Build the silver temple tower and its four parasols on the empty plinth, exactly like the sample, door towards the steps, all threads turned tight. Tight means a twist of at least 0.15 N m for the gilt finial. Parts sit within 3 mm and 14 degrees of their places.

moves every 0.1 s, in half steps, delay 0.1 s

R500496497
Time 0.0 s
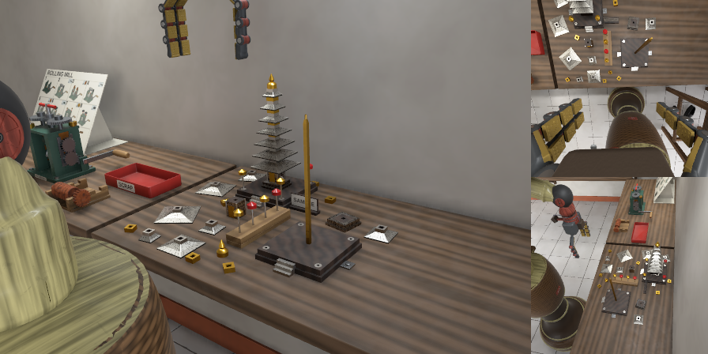C521 R475526462500600499581500441132e432419374

B503502500
B510507500
B519514500
B528521500
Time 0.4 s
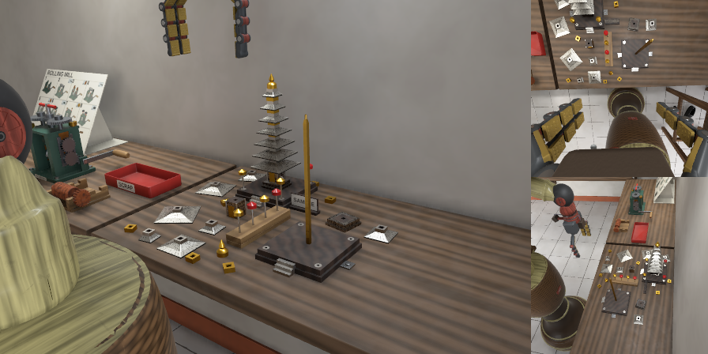C521 R475526464500600500581500441132e432419376

B534525499
B538528499
R500498497 B538528500
B536526500
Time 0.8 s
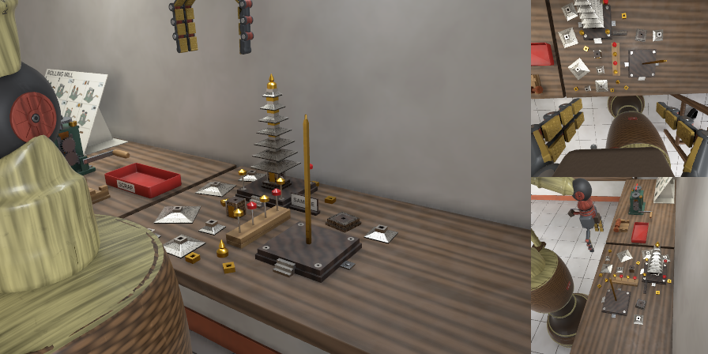C521 R476526483500600499581500441132e433420393

B530522500
R500494490 B523517500
B513510500
hold
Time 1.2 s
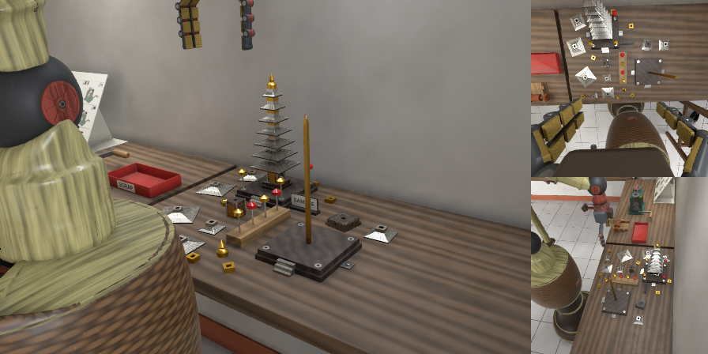C521 R475526497500600499581500441132e432419407

hold
hold
hold
hold
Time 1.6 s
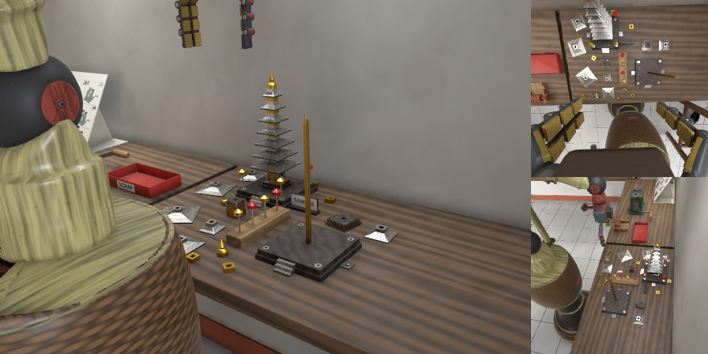C521 R476526496500600500581500441132e432419409

hold
hold
hold
hold
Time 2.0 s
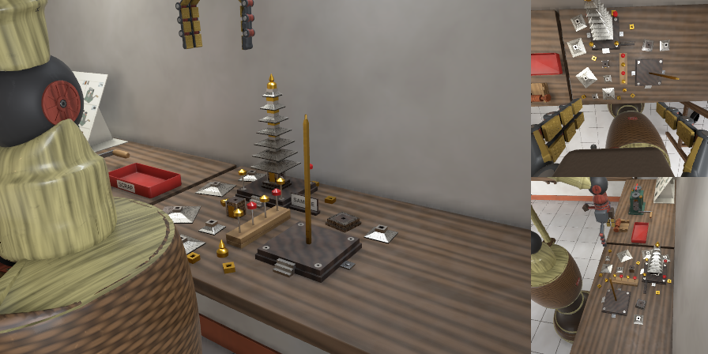C521 R475526497500600499581500441132e432419409

hold
R510512500501508498460
R523530503504520498460
R542554506507534495460
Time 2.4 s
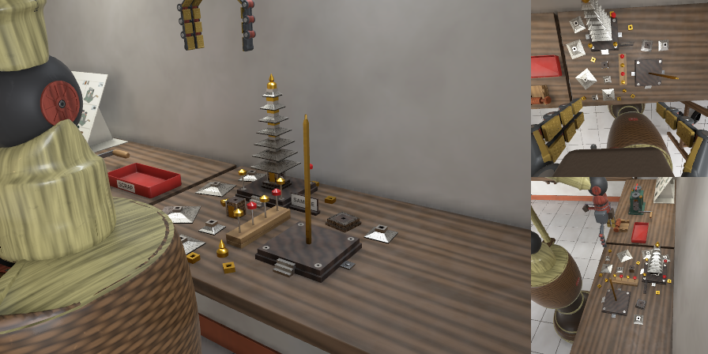C521 R477528498500600500578500438132e433420410

R555570509509544492500
R562582509509550489500
R565584509507552488460
R564586511509552486460
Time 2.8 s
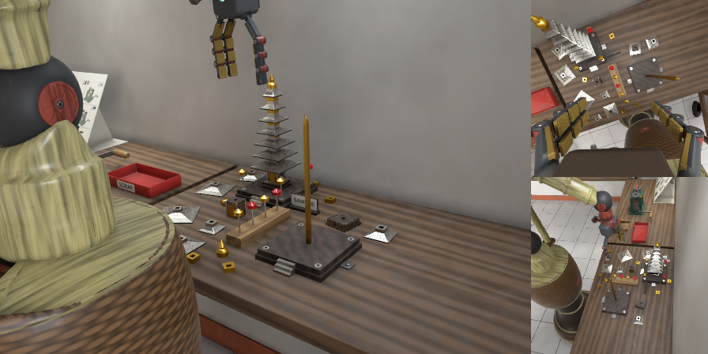C521 R490546501507600504550500413111e440423420

R565586512507552485460
R565586509504552485500
R566584510504554485500
R566586510504554485500
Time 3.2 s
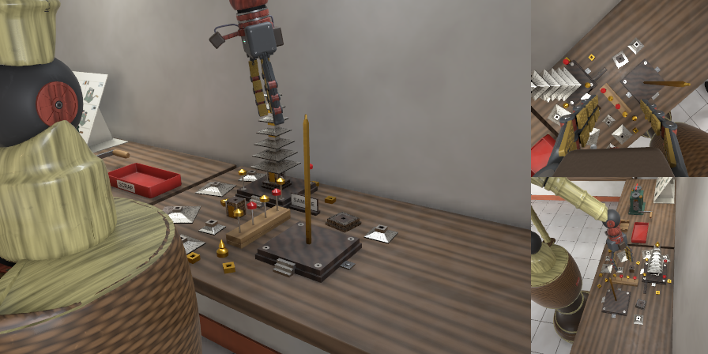C521 R503564504517598501513499401074e449429433

R566586510503554484500
R564586511500552484500
R564584511500552484500
R564586511497554485500
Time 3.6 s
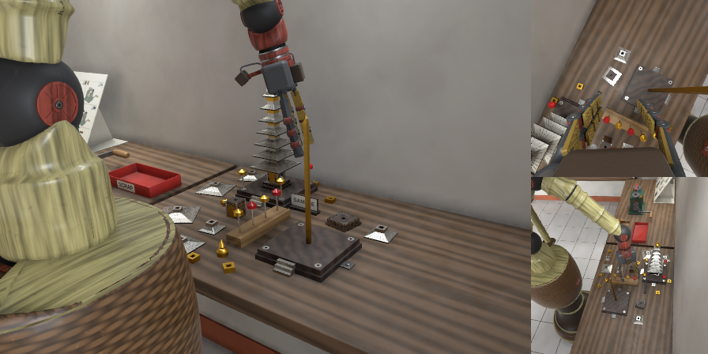C521 R515581506525597494480499402071e457438445

R565584509497554485500
R565586509496552486500
R564584511496550486500
R553580507495544488500
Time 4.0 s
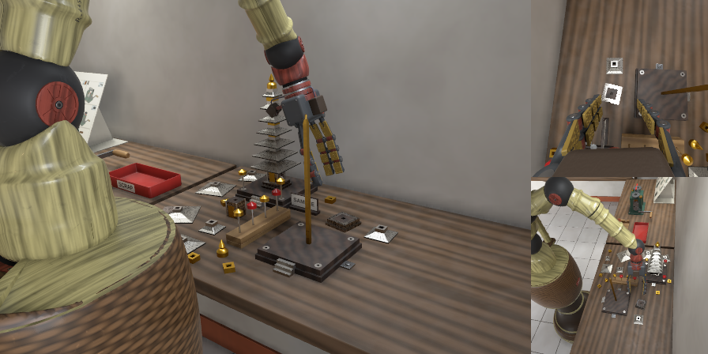C521 R530602509528593478440499420071e471459464

R540570505495534491500
R523554501497520495500
R508538499500508497500
R501516498
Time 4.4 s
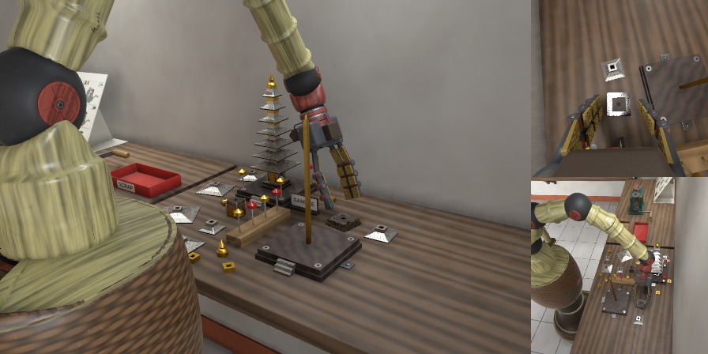C521 R536613510527591470427499431071e477471471

hold
R501496498
hold
hold
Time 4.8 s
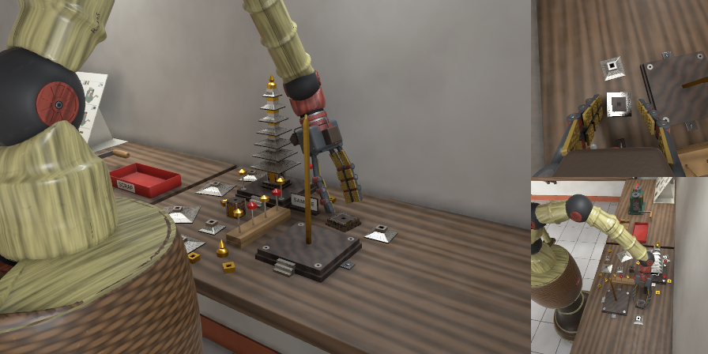C521 R536615510528591470427500431071e478473472

hold
hold
R501494496
hold
hold
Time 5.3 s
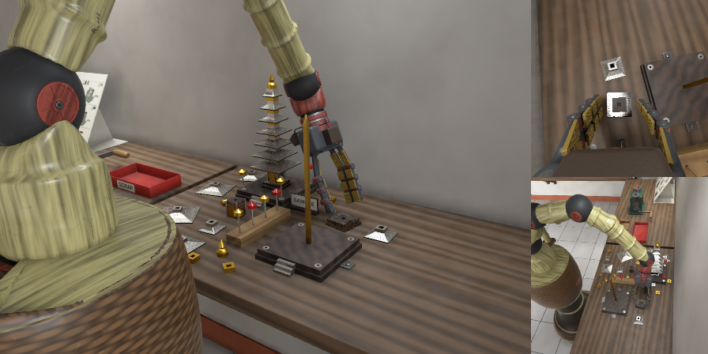C521 R536615510528591470427500431071e478473471

hold
R500512497
R501526498
R503536497
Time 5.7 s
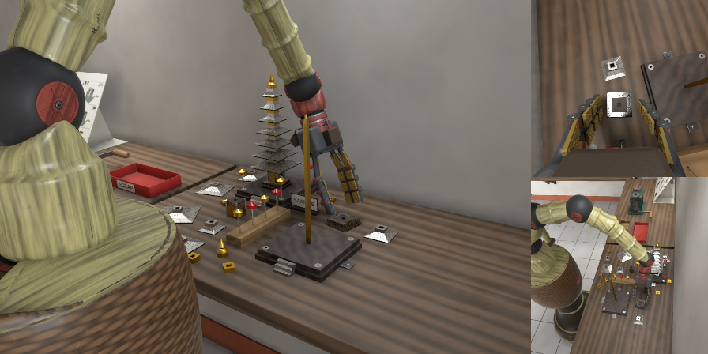C521 R536618510528591470427500431071e478475472

R503530497501500498460
R501518496501500498460
R500504497501500498460
hold
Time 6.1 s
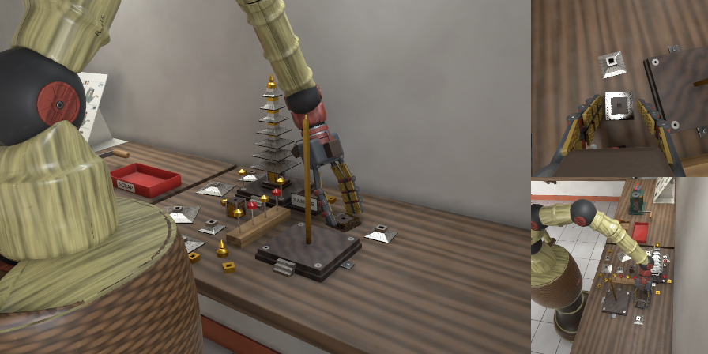C521 R537622510528591471427500431068e479478474

R500498497500500500460
R501496498500500500460
R500498497500500500460
R500498497500500500490
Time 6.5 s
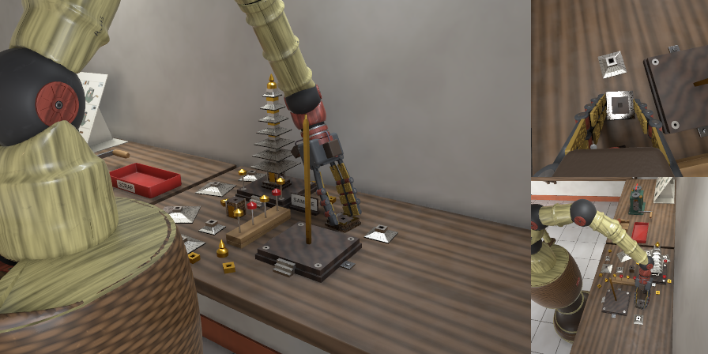C521 R537622510528591470427500431054e479478474

R500498497500500500490
R500498497500500500490
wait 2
R500476497
R498450496
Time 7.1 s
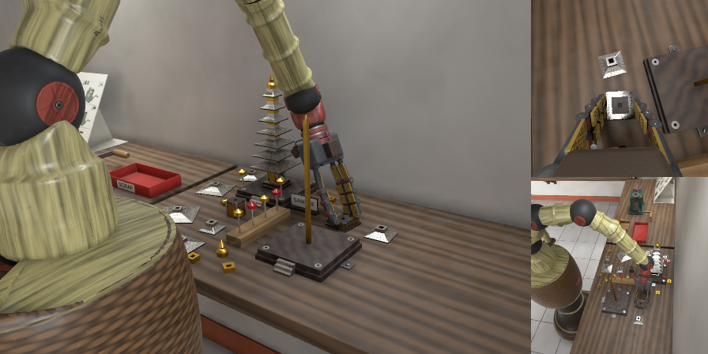C521 R536622510528591470427500431053e479478474

R496416492500498500500
R491396482
R488384480500496500500
R486382476499494502500
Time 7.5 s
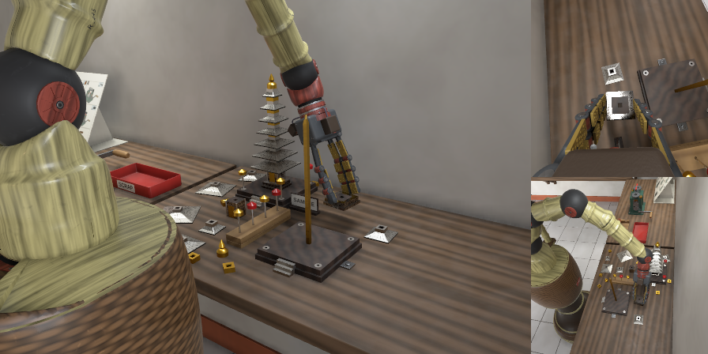C521 R535605508529591471428501430053e475467468

R486382476499494502500
R486382476499494502500
R485384475500494500500
R486384473498494499500
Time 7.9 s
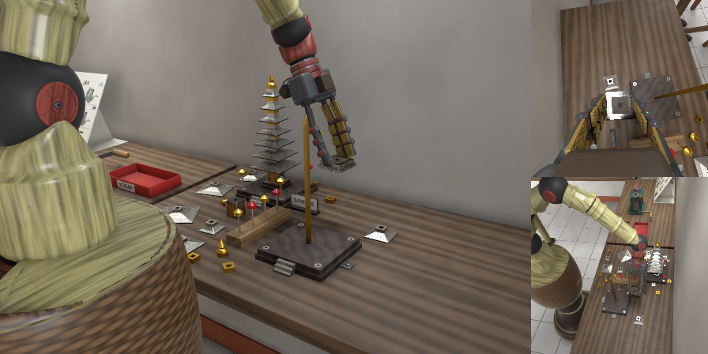C521 R532582503530591473432501426053e467451457

R486382473497494500500
R485382475499494502500
R485382475499496502500
R483386468499496502500
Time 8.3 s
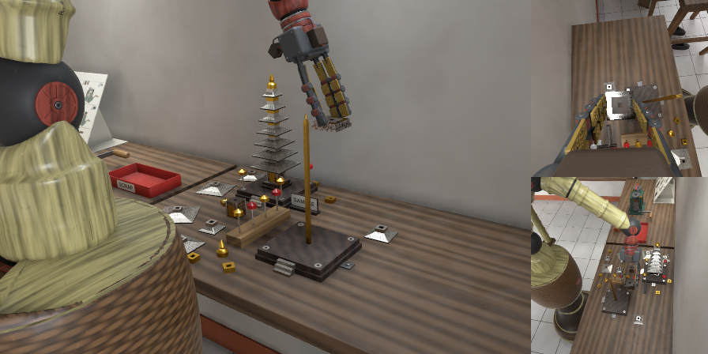C521 R529558498532591475436502423053e458438444

R473396454499494502500
R464410440498494499500
R454436426498494499500
R451462424
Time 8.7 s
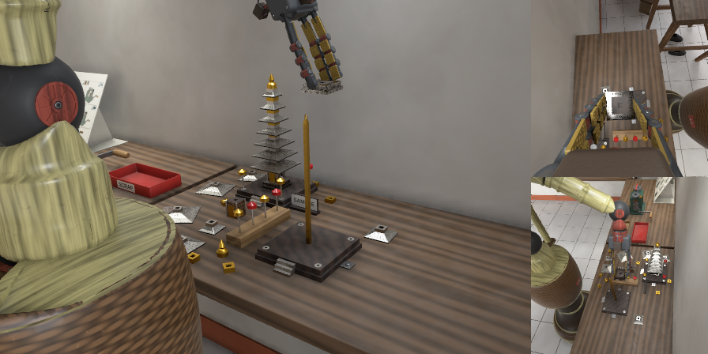C521 R523538489534591476439502420053e448428429

R461484437499498502500
R475494458
R488500480
R498498493
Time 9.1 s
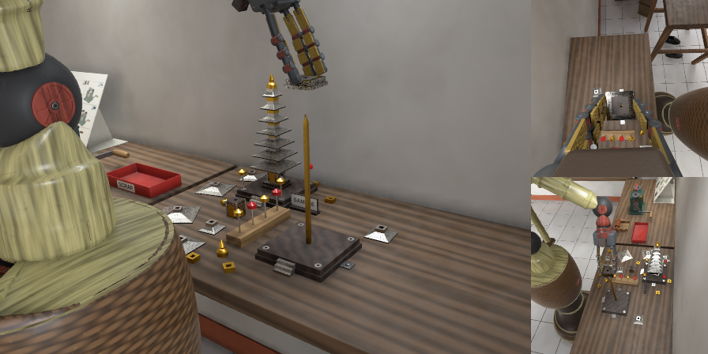C521 R515535477534591477441501419053e440424417

hold
hold
hold
hold
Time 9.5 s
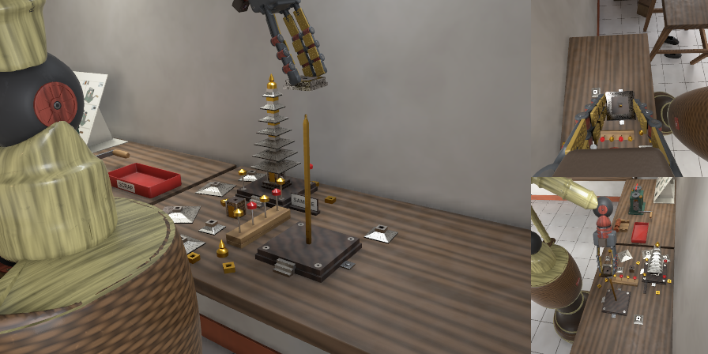C521 R515535477534591476441501420053e439424416

R498496496
R498498496
hold
hold
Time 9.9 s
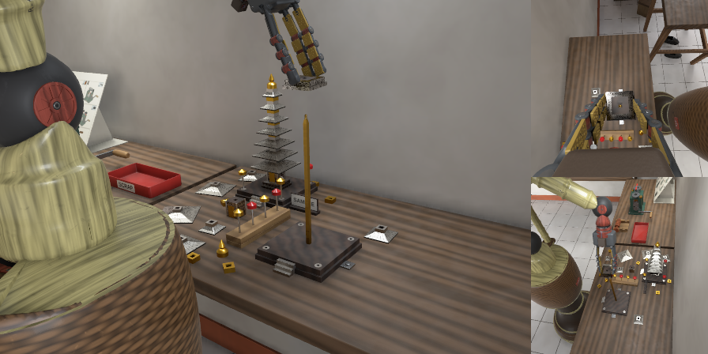C521 R515535477534591476441501420053e439424416

R501496496
hold
R500506497
R501526498
R503546500500502500500
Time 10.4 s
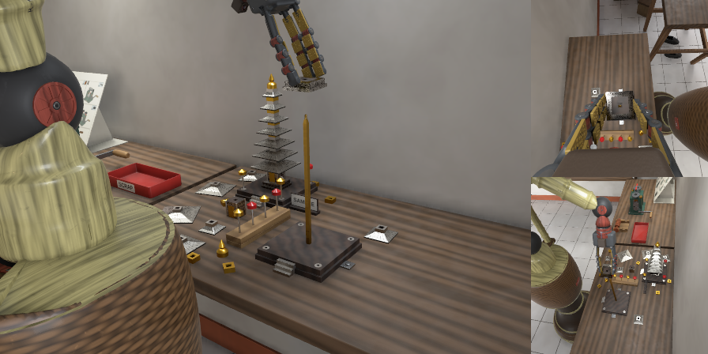C521 R515537477534591476441501420053e439424416

R503558500500504500500
R502554501
R498542499
R500530497
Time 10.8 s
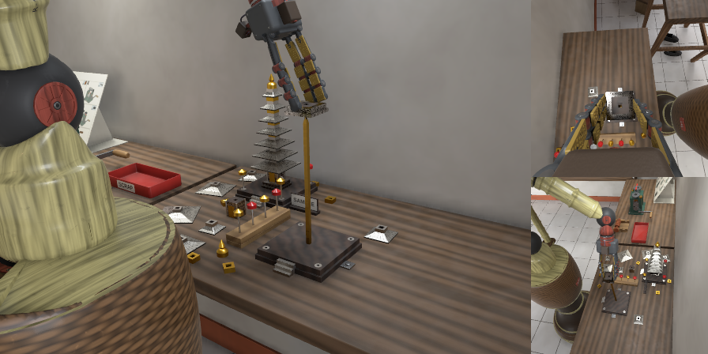C521 R516549478533591475439500421053e443427422

R498526496
R500536497
R503554497
R503576497e530522545
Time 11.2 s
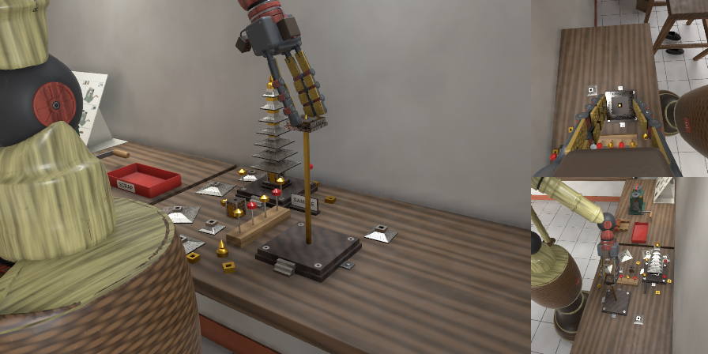C521 R515556478533591476439501421053e445428425

R503590497e535530552
R502598494e538538557
R501602496501500498500e540542556
R501600496
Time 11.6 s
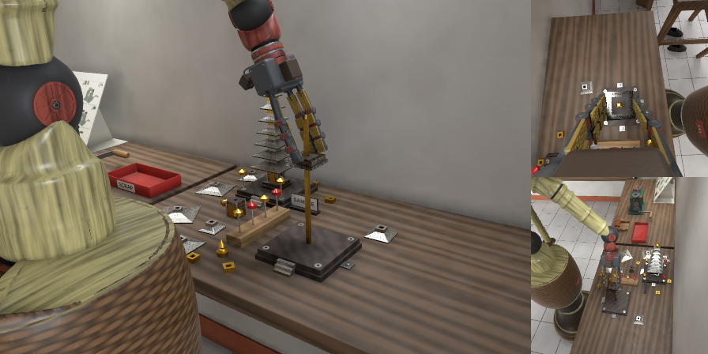C521 R515575478533591475439500421053e452434434

R501602496
R503600497
R503598497
R503594497
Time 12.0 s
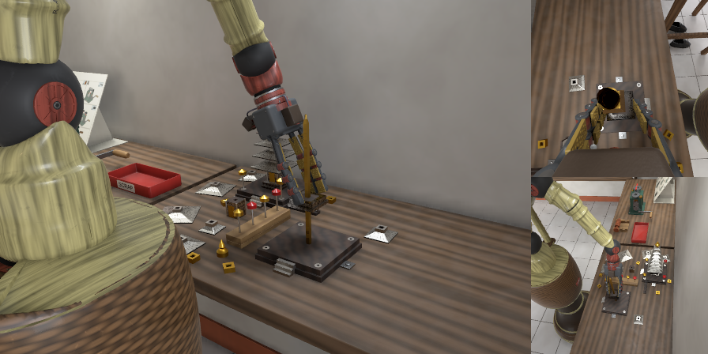C521 R515597478533591475438500421053e459444445

R503588497
R503570497
R503546497
R503524497501500498512
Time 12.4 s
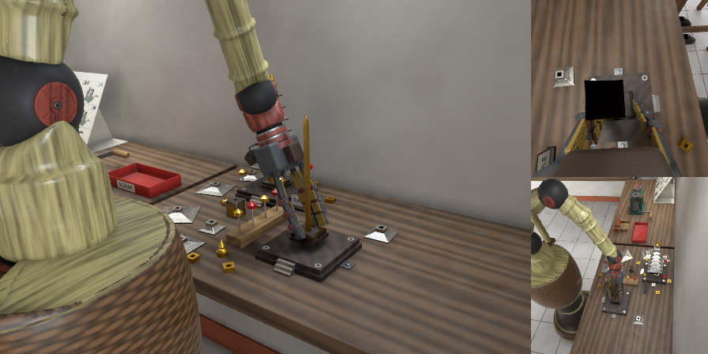C521 R515614478533591475439500421053e465457454

R503508497
R503500497
hold
hold
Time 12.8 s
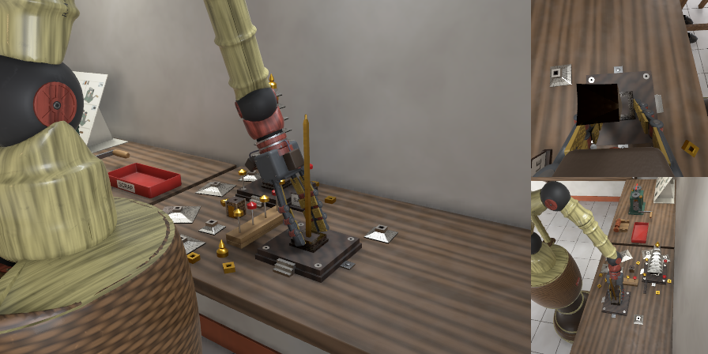C521 R515617477533591475439501421064e466459455

hold
hold
hold
hold
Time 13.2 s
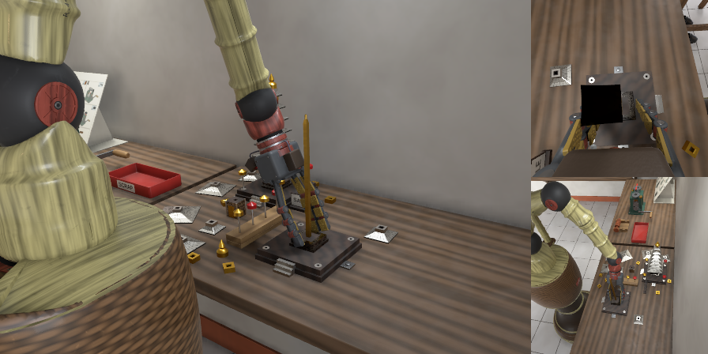C521 R515616478533591475439501421065e466459455

hold
hold
R500498500
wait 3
R487488510
R469478522502500501483
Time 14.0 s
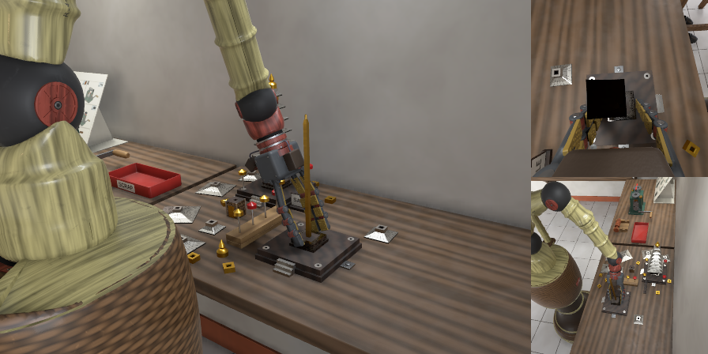C521 R515617478533591475439501421065e466459456

R451466538
R441458547
R440444557499498502500
R442434564
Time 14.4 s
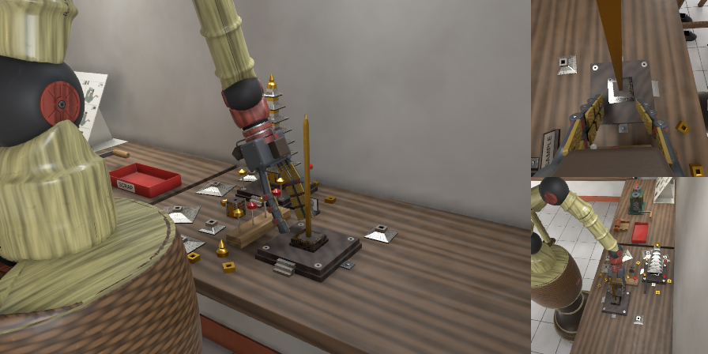C521 R507611485534591476439502421065e459456457

R442440571500498503500
R438458579500498503500
R434482583
R435502586499498502500
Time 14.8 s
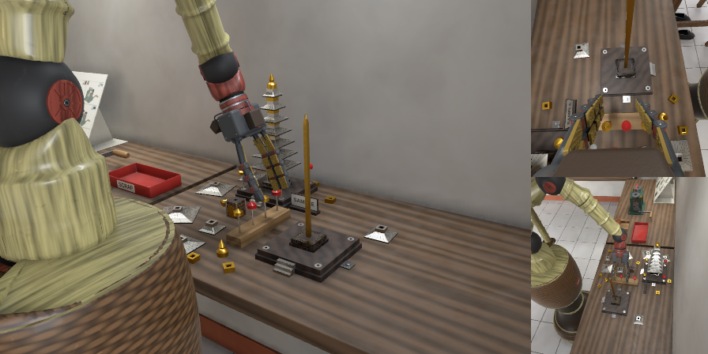C521 R494599500533591476440501420062e450451459

R433520585499496502500
R436530582502496501500
R442536571
R450540558502498501500
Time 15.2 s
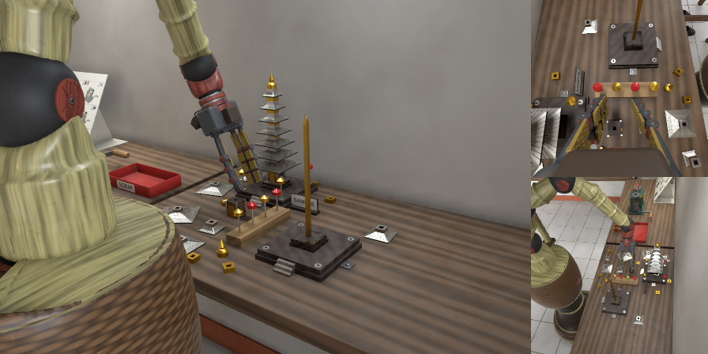C521 R480603518534591476442500419048e443457470

R469540534
R489534514
R500518500
hold
